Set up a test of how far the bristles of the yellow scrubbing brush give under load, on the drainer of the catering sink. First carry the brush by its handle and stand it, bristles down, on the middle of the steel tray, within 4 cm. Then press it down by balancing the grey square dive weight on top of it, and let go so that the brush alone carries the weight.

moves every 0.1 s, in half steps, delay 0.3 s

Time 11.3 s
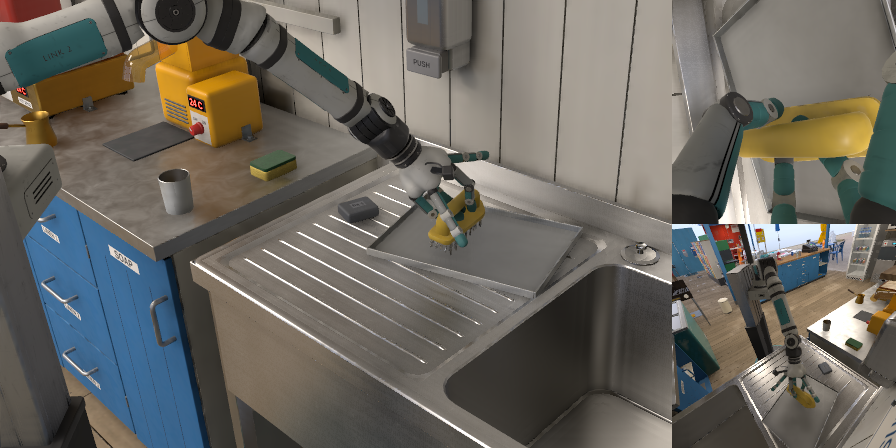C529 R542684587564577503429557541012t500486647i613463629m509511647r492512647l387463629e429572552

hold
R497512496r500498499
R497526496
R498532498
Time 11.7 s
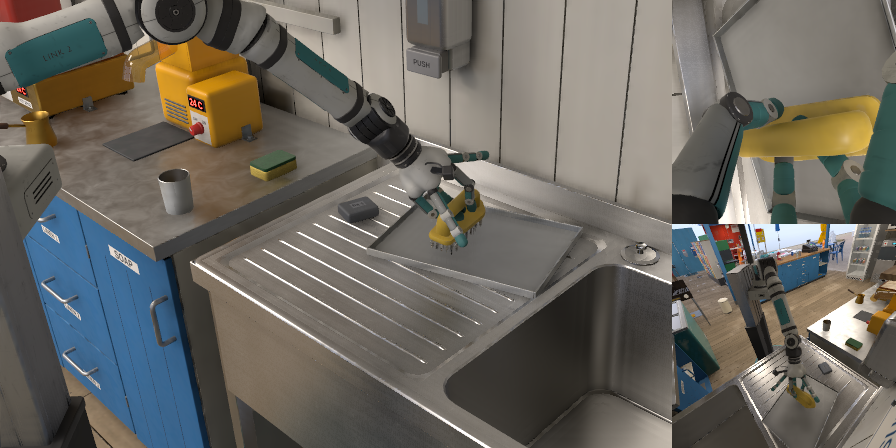C529 R542684587564577503429557541012t500486647i613463629m509511647r492511647l387463629e429572552

R498526500
R496516499r500499499
hold
Rr500501500
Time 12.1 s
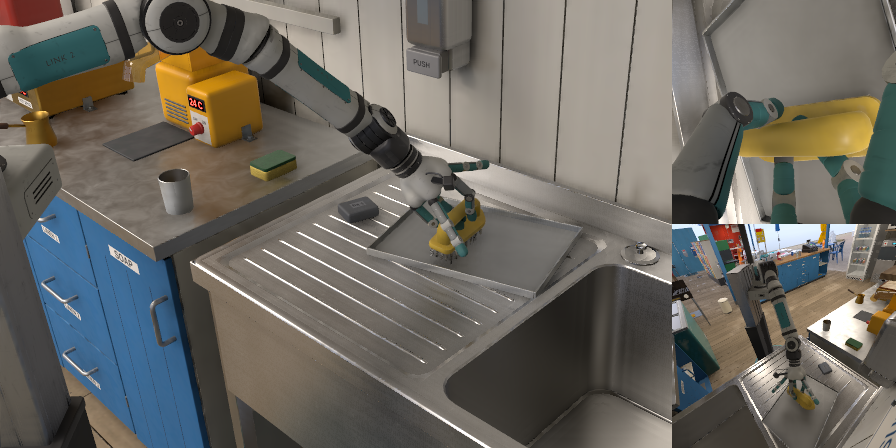C529 R542690587564577503429557541012t500486647i613463629m509511647r492511647l387463629e430576553

hold
Rt500499500m501501500r499503501
Rt500495500m503504500r497505501
Rt500492500m505507500r495507501
Rt500490500m506509500r494509500
Rt500489500m507510500r493510500
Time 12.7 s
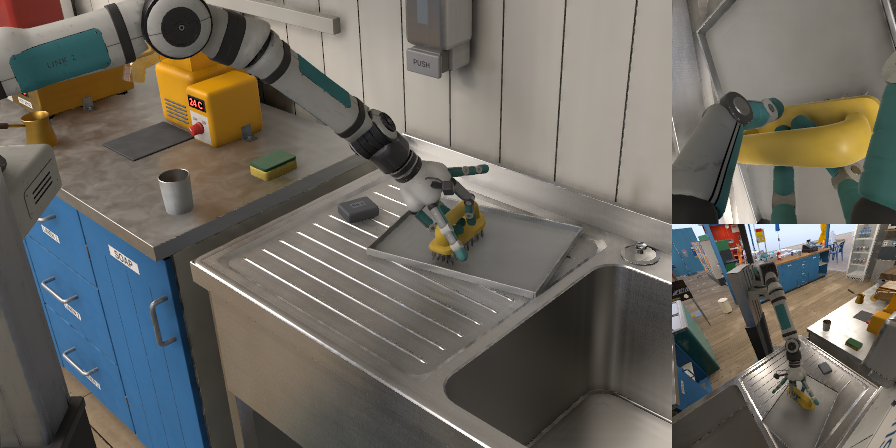C529 R542692587564577503429557541012t500486647i613463629m509511647r492511646l387463629e430578553

Rt500489500m507510500r493510500
Rt500490500m509513501r494508500
Rm509513502
Rm509513502
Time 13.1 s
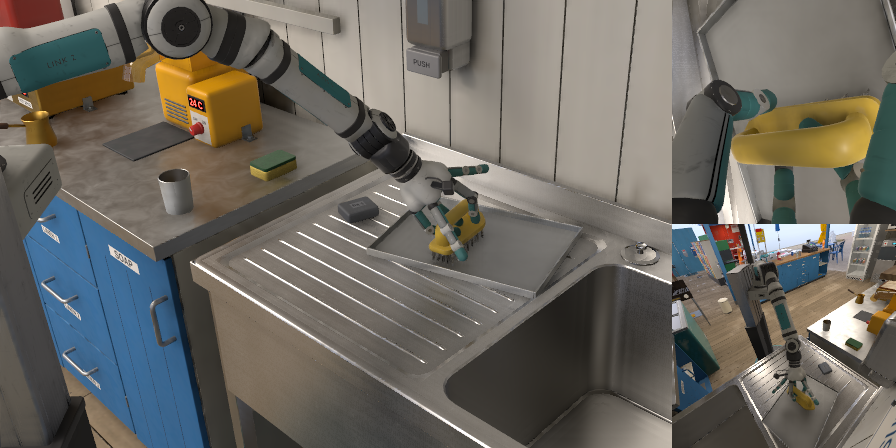C529 R542691587564577503429557541032t500475647i613463629m514518646r486520646l387463629e430578553

Rm509513502
Rm509513503
Rm508513503
Rm508513503
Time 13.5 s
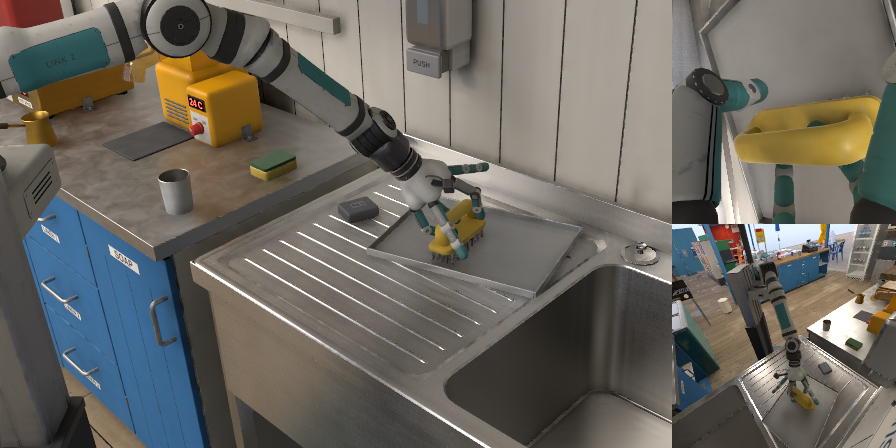C529 R542691587564577503429557541049t500465647i613463629m518523645r480528646l387463629e430578553

Rm508514504
hold
R495506497t500498500m510516504r498502500
R483490497500500502500t500495500m512520503r496505500
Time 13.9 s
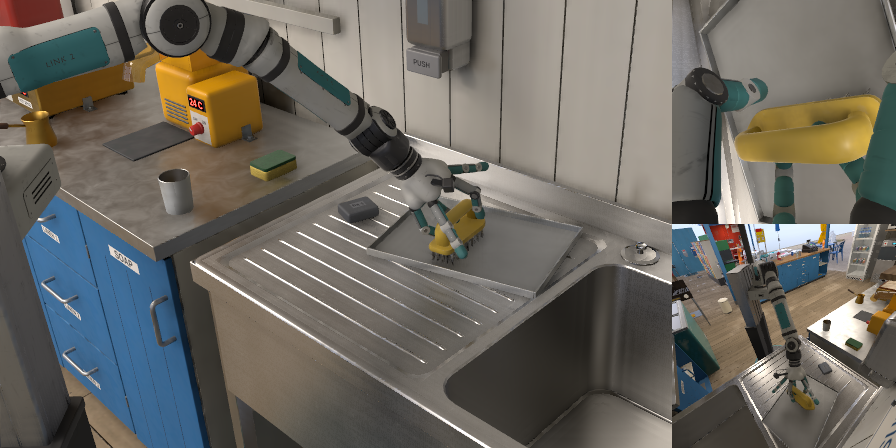C529 R542690587564577503429557541052t500465647i613463629m519526645r480528646l387463629e430577553

R465470497501502504500t500492500m515524502r495507500
R449448500501504506500t500490499m517525500r494509500
R438436504503506507500t500489500m514520498r493509500
R428438516510512510500t500489500m503503499r493509500
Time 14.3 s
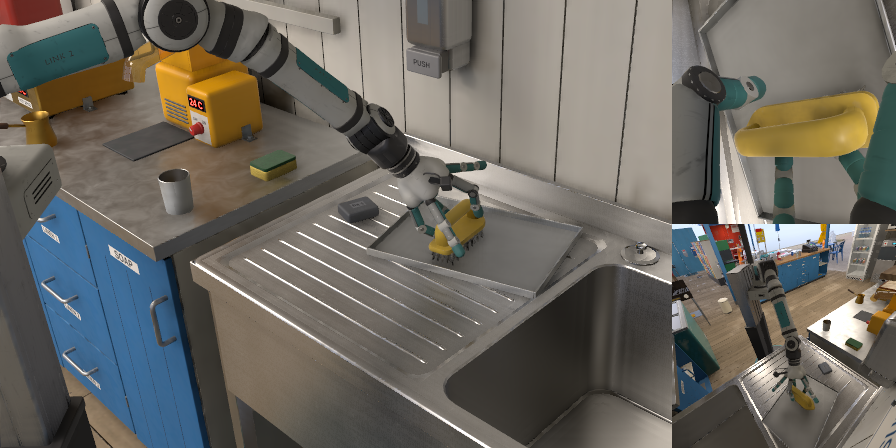C529 R540688587563578503428556541063t500461647i613463629m524534647r478531647l387463629e429575553

R420452527515520513500t500489500m498496500r493509500
R422466537519526517500t500491500r495508500
R425476543519528517500t500495500m498496500
R427484546519528517500
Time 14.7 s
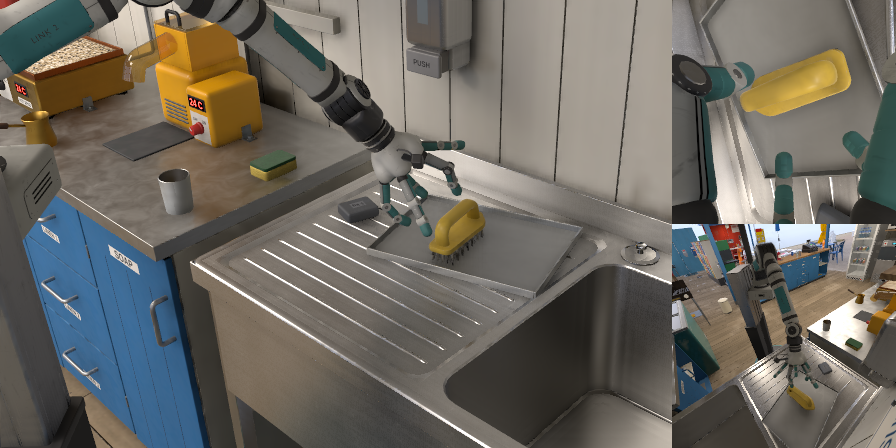C529 R526677589558581503428549549096t500448647i613463629m538553646r470541647l387463629e424559553

R428490548519528517500r499501500
R430498552520528519500
R434506557520526519500
R437520565517524517500
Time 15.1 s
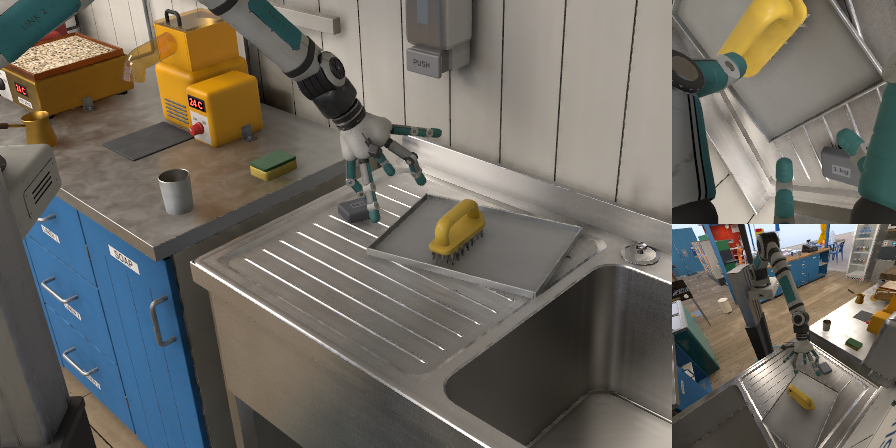C529 R511673598549587504436533569102t500441647i613463629m535548646r466547647l387463629e417549557

R442530570517524517500
R448540571516522517500
R455542565513518516500
R465536551510512512500
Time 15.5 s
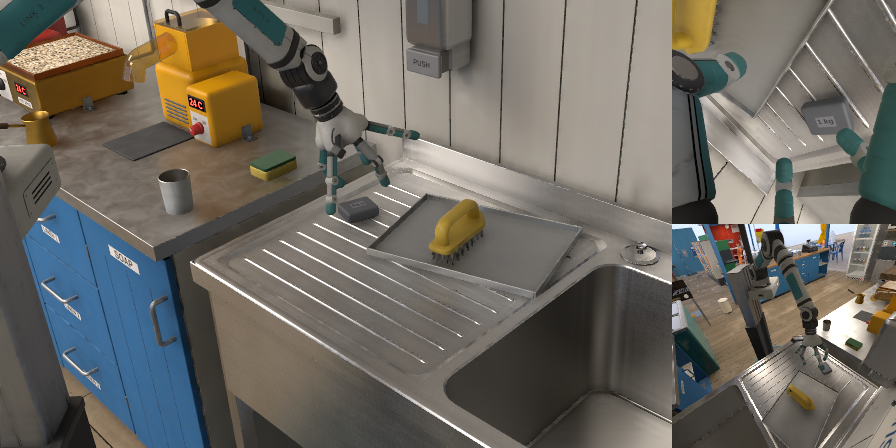C529 R497676612539592508448515584102t500441647i613463629m535548646r466547647l387463629e412548562

R477524537509508506500
R487512517505504503500
hold
hold
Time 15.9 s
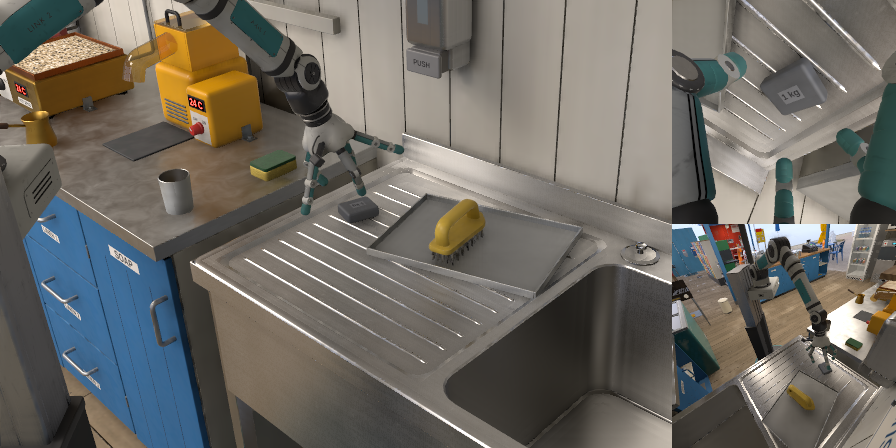C529 R488685625530595512458502591102t500441647i613463629m535548646r466547647l387463629e412555569

hold
hold
R505508505495500505500t500502500m499498500r501499500
R512522510490500510500t500505500m497496500r503496500
R519532515488500514500m497496500
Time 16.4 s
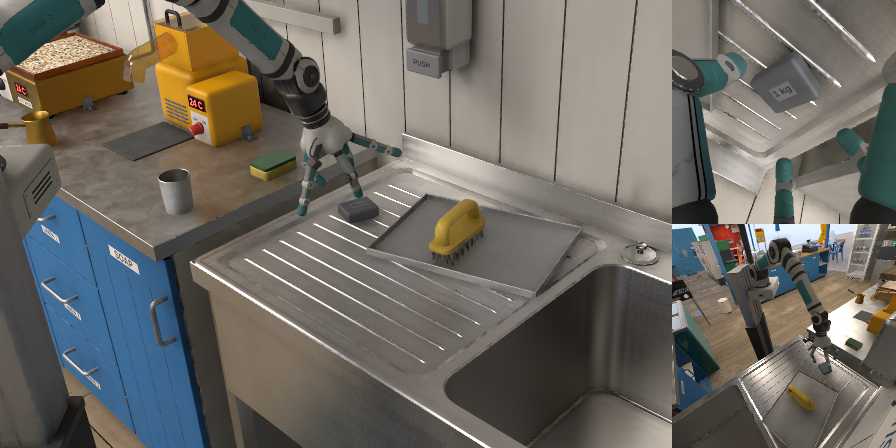C529 R487686627530595513459501591102t500441647i613463629m535548646r466547647l387463629e412557570

R519536515488500514500t500505500m497496500r503496500
R514540512492500512500t500505500m497496500r503496500
R507542507496500509500t500505500m497496500r503496500
R504538501t500505500m497496500r503496500
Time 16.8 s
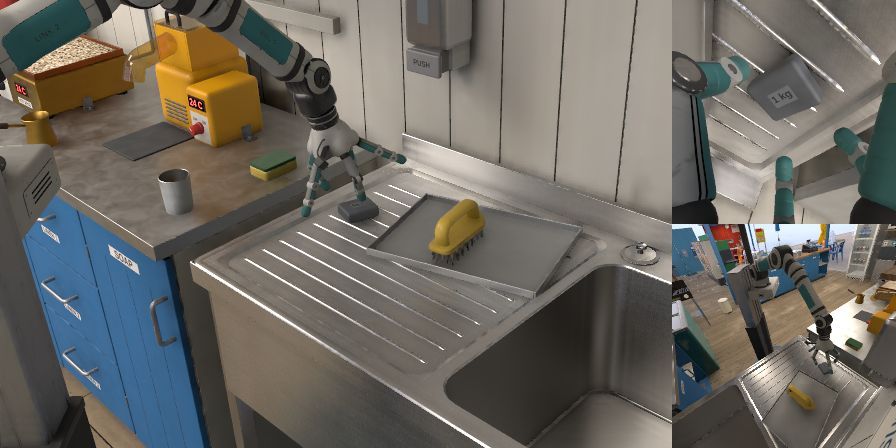C529 R490690629523597507459504591094t500445647i613463629m533545646r468545647l387463629e414566572

R502530500t500505500m497496500r503496500
R500516498t500505500m497496500r503496500
Rt500505500m497496500r503496500
R498496498t500505500m497496500r503496500
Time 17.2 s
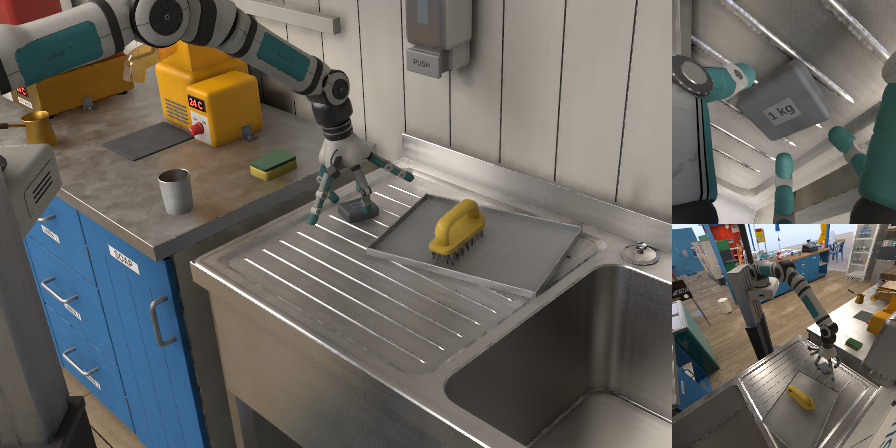C529 R492700631516599502458505591083t500451647i613463629m530541646r471540647l387463629e417581574

Rt500506500m497496500r503496500
Rt500505500m497496500r503496500
Rt500501500m497496500r503496500
Rm497496500r503496500
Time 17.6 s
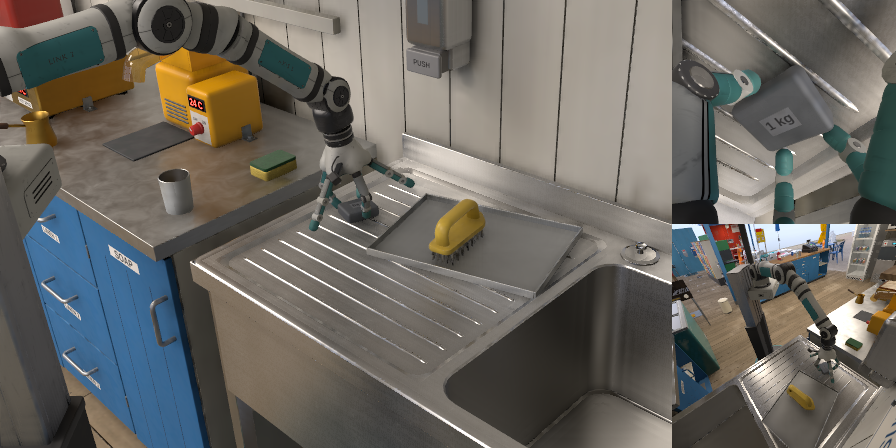C529 R492702631516599502458505591072t500457647i613463629m526536646r474536647l387463629e417583574

Rt500511497i499500501m496494498r505493498l501500501
Rt500522492i496501504m492487495r509487494l504501504
Rt500530487i493502506m488482492r512481491l507502506
R497494496t500528487i493502506m489482492l507502506
R493474493t500528487i494502505m490480492r510480491l506502505
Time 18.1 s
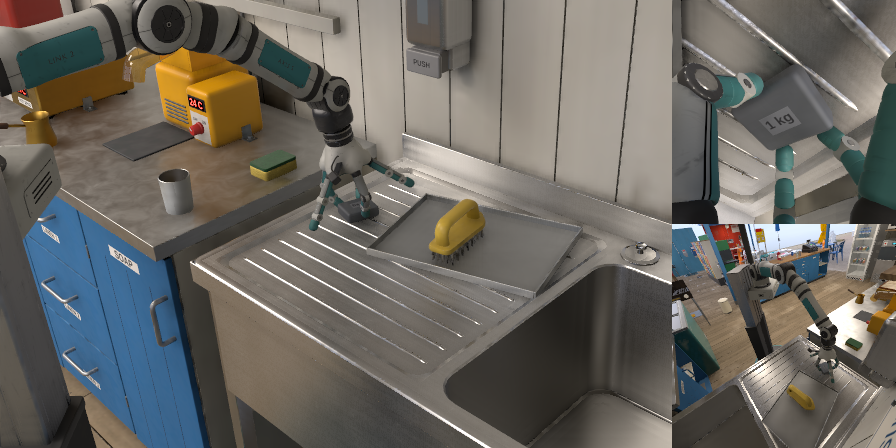C529 R492702631516599502458505591062t500460647i612463630m522532646r478532647l388463630e417583574

R490450490i494502505r509479491l506502505
R496422480500496498500i494502505m493479492r507478491l506502505
R506402468498492498500
R522398455496486501500m494479492r505477491
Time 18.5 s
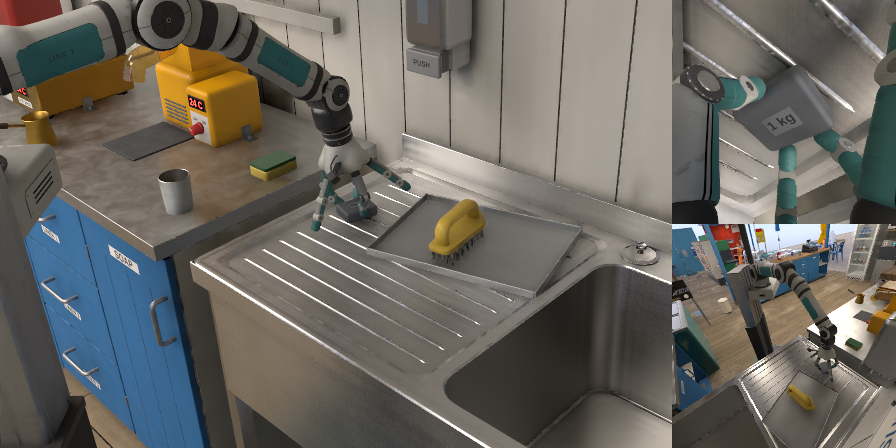C529 R491700630516599502458505591059t500462646i605466636m519532646r482532646l395466636e417581574

R537404448496482501500
R550418442494478499500
R561430437493476497500m496478492r504477491
R571448436495476497500
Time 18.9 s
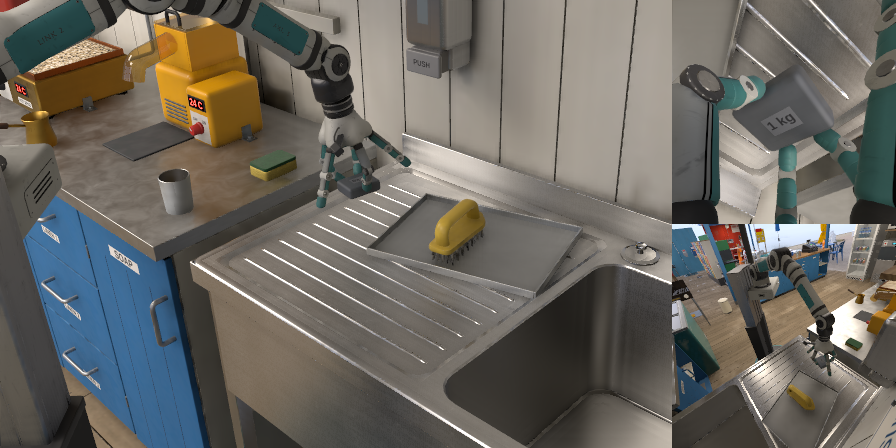C529 R495682623516599502451506587059t500462646i600467640m519532646r481532646l400467640e416566570

R581464434495476497500
R585484435495476495500m497478492r503476491
R588496436495476495500
R584500439495476493500
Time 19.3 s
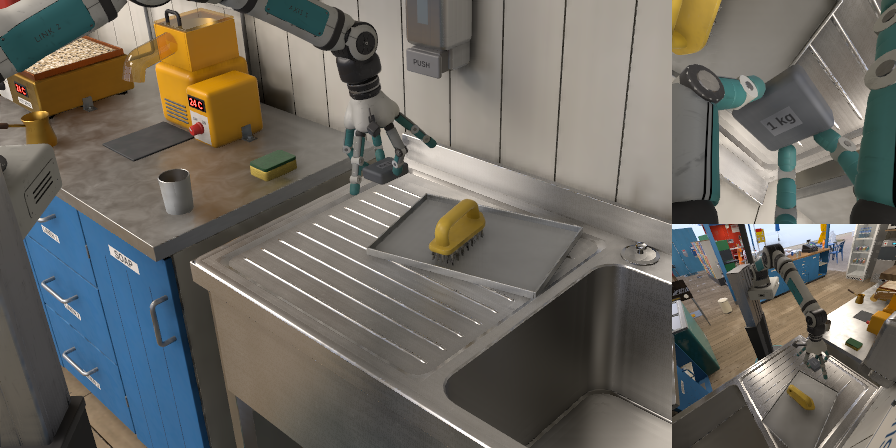C529 R509670610517598501437510577059t500462647i600467640m519532646r481532646l400467640e420561562

R577498443496478491500m498478492r502476491
R559496456499484492500
R541494468499490494500
R519492484499494494500m499478493r501476492
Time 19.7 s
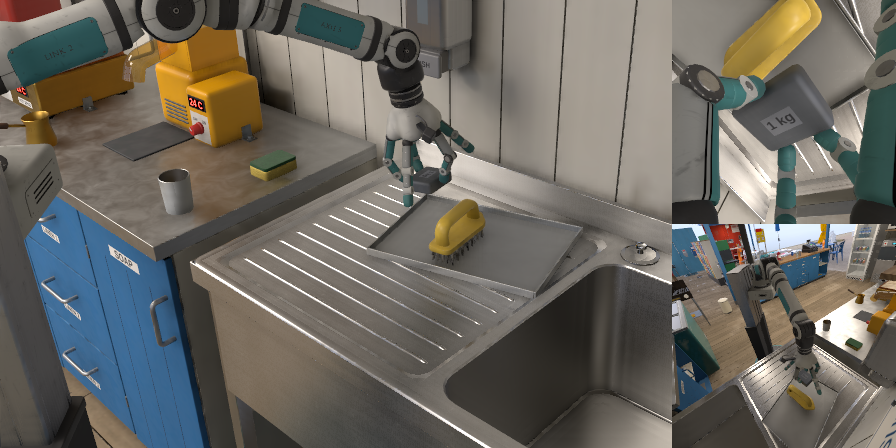C529 R528671596521598501425515564059t500462647i600467640m519531646r481531646l400467640e428573555

hold
hold
Rm501478493r499476492
R498494498
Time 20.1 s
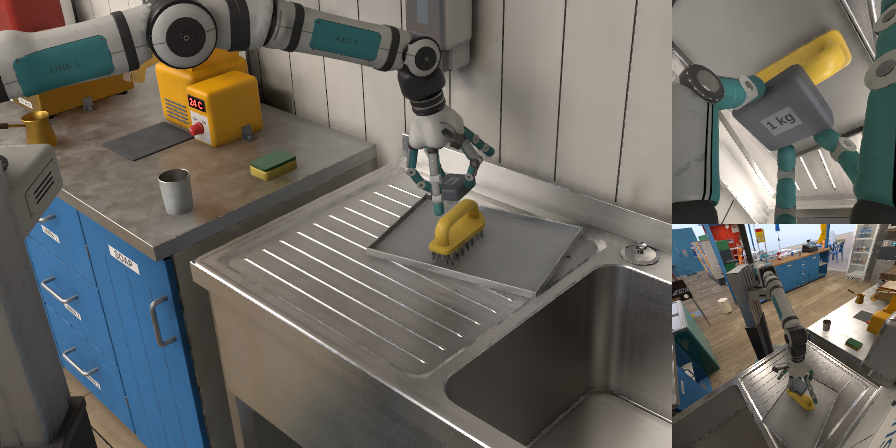C529 R537671591524597502421519558059t500462647i600467640m520531646r480531646l400467640e431581551

R500506498498500500500
R502518498496502501500
R500524498496502501500m502477493r498476492
R500520498
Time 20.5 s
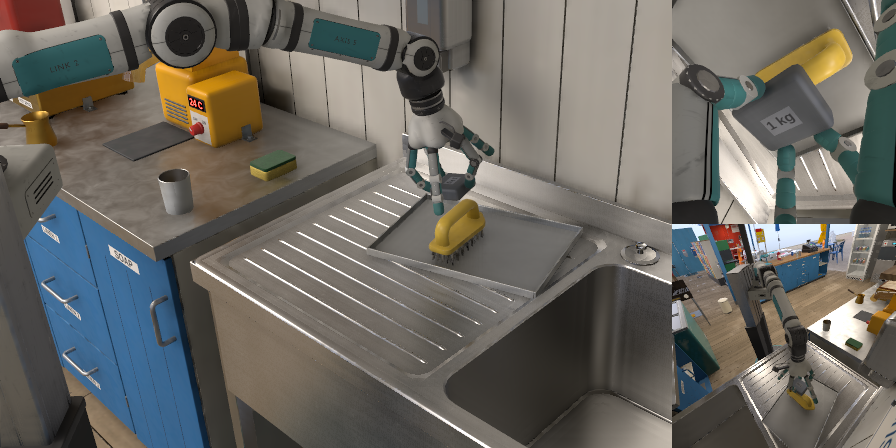C529 R537672591524597501421519558059t500462647i600467640m520531646r480531646l400467640e431581552

R498514498498500498500
R497508496m503478493r497475492
R495502497
hold
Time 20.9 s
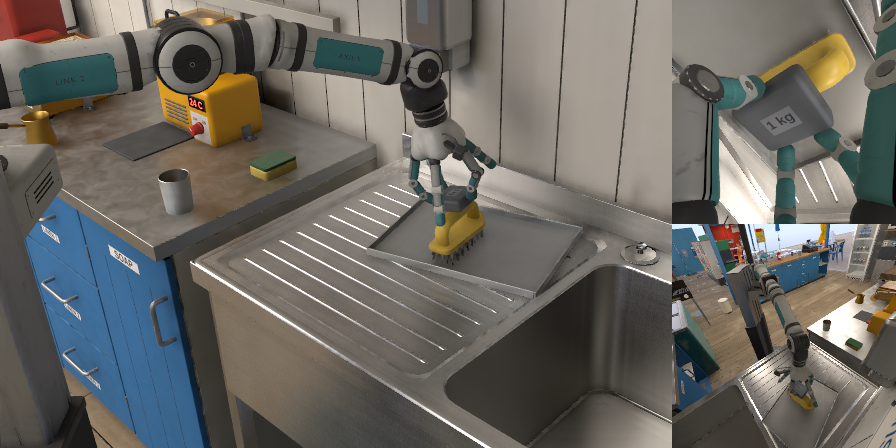C529 R537678591523597499421519558059t500462647i600467640m520531646r480531646l400467640e431592552

Rm504477493r496476492
hold
R495498497t500522491m501484495r500482494
Rt500508498m500495499r500494499
Rt500499500m500501500r500501500
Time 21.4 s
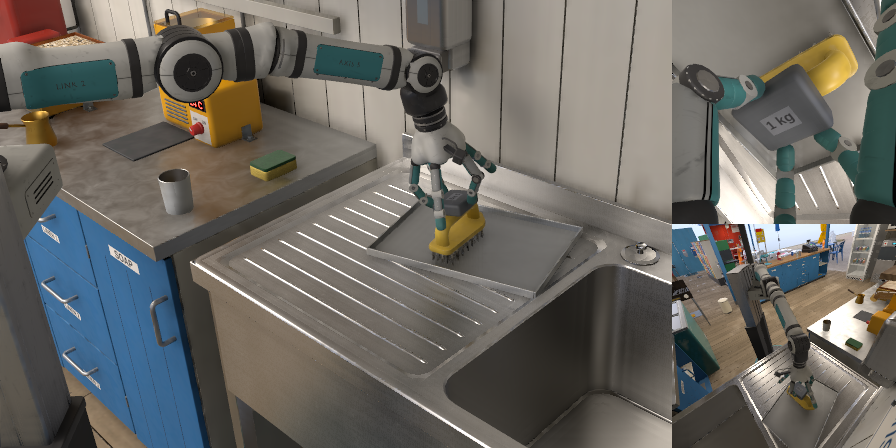C529 R538680591524597498421520558059t500461647i600467640m520531646r480531646l400467640e431595552

Rm501501500r499501500
hold
Rt500500499m502500500r498500500
Rt500498500m503502500r497502500
Rt500496500m504503500r497503500
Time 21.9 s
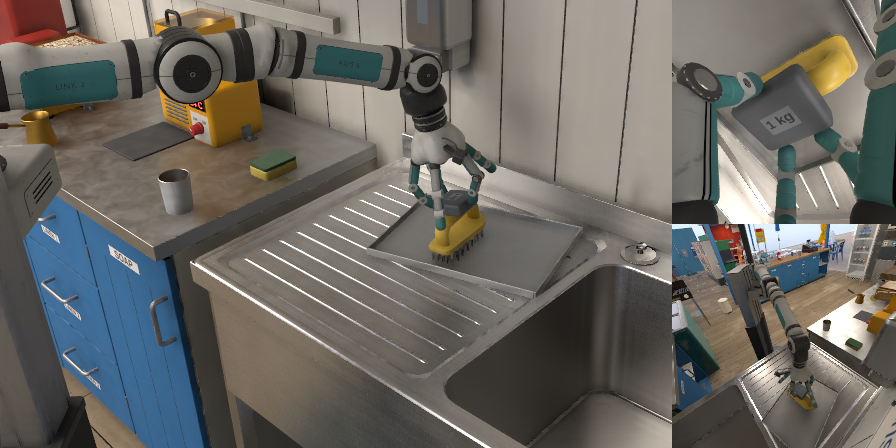C529 R537680591524597498421520558063t500459647i600467640m520533646r479533646l400467640e431596552

Rt500497500
Rt500499500i505498496m502501500r498501500l495498496
Ri507498495l493498495
Ri507498494m501500501r498500500l493498494
Ri507498494l493498494
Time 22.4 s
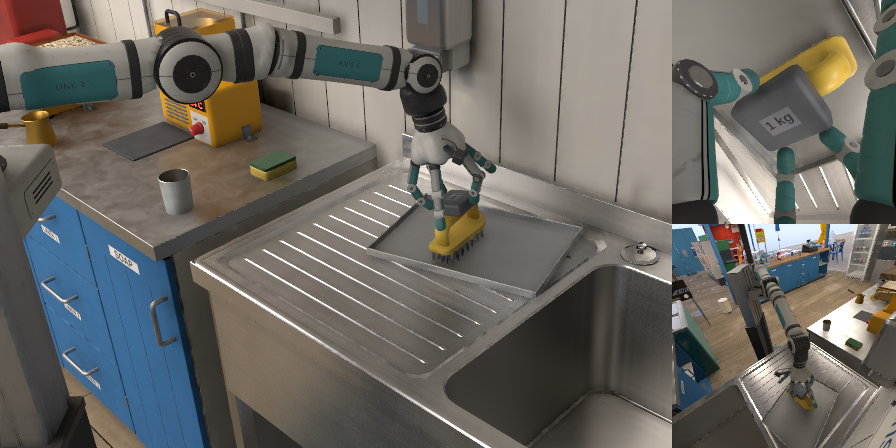C529 R537680591524597498421520558071t500455647i600467640m524536646r476536646l400467640e431596552

Ri507498494m501500500l493498494
Ri506498495l494498495
R498494498t500499500m502501500r499501500
R496474499t500495500m504504500r497504500
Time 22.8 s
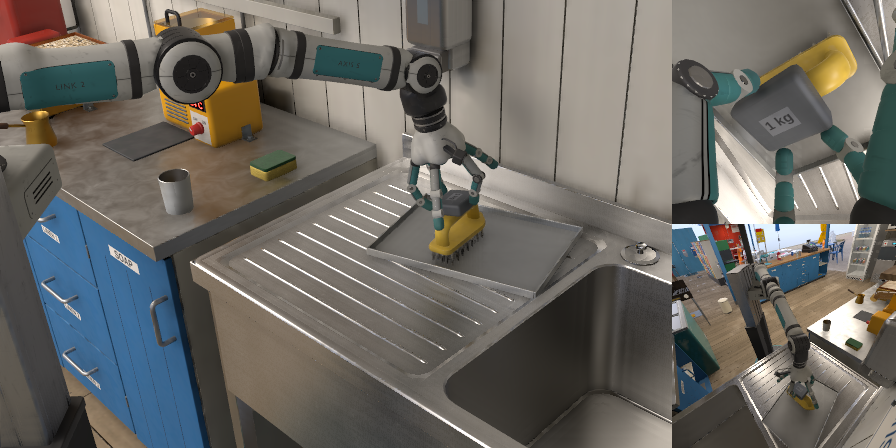C529 R537680591524597498421520558072t500456647i608465633m525536647r474535646l392465633e431596552

R491454498500500502500t500492500m505507500r495507500
R485440497500500500500t500492500m505507500r495507500
R478444492497502496500
R472450491497502493500t500497500
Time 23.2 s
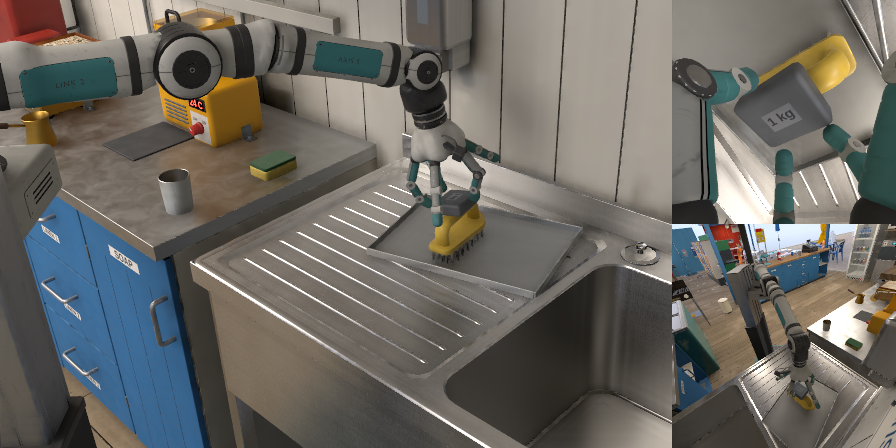C529 R537677591524597498421520558077t500453647i613463629m528538646r473538646l387463629e431594553

R465460486496502491500
R458466484497502486500
R454468480499502484500
R447468478503500481500
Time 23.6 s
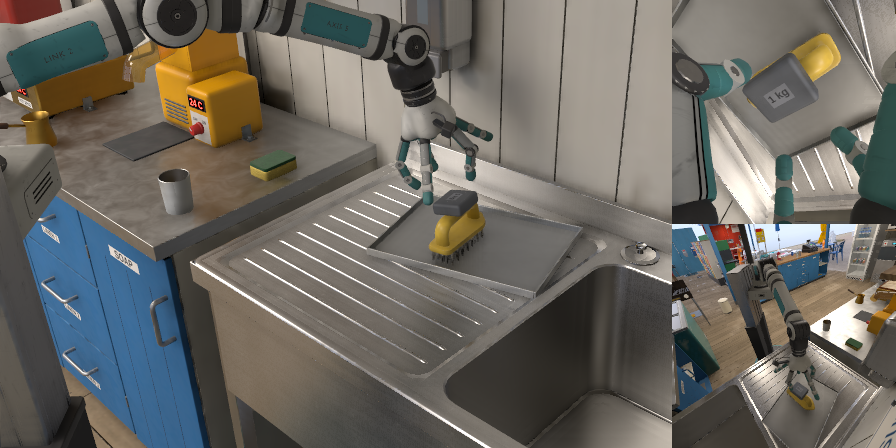C529 R533667590527596496423524559091t500446647i613463629m531543646r469543646l387463629e429574553

R442466474506498478500
R440466473512496479500
R440468473517496481500
R451474477515496485500
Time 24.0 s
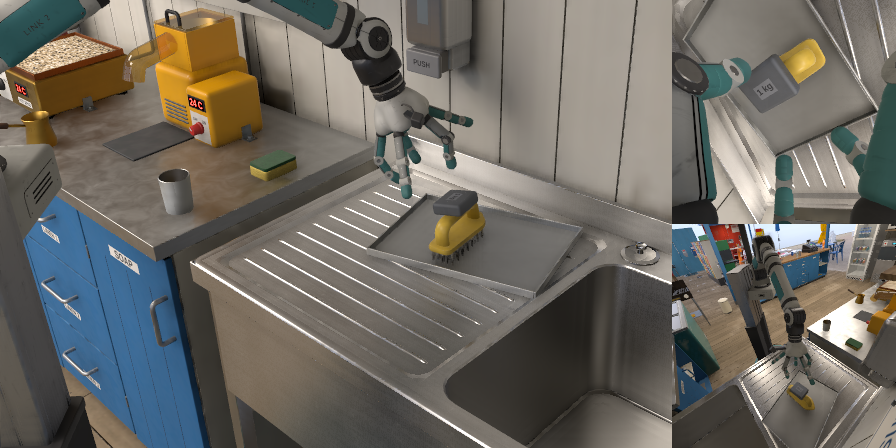C529 R524660586540592497427534559091t500446647i613463629m532543646r469543646l387463629e421552551

R464482484513498491500
R480490492507498497500
hold
hold
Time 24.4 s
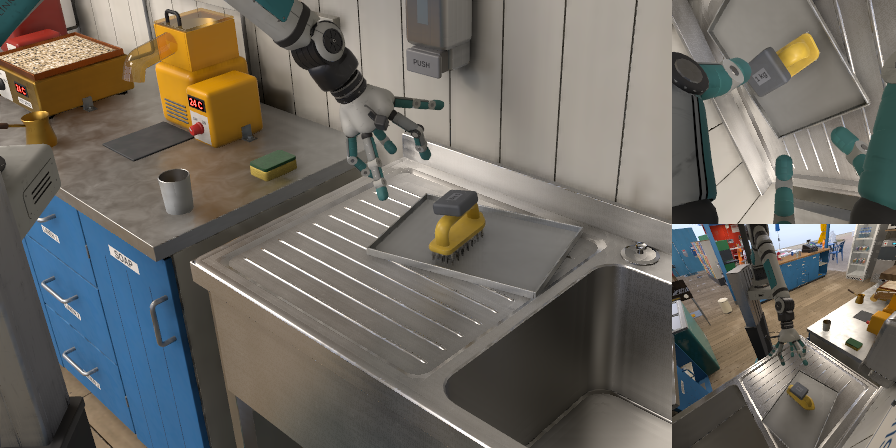C529 R513653581552585508430536561091t500446647i613463629m532544646r469543646l387463629e411534545

hold
hold
hold
hold
